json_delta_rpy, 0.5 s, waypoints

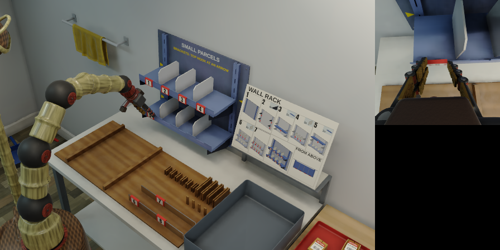R 650 461 152, 49 23 -84, 41 -91 0, 49. Camera 93 -1260 1425, 33 73 -60, 91 -41 1

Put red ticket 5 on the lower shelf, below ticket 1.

{"arm": {"position": {"x": 0.2, "y": 0.0, "z": -1.4}, "rotation": {"roll": 0.0, "pitch": 0.2, "yaw": 0.0}, "grip": 0.46}}
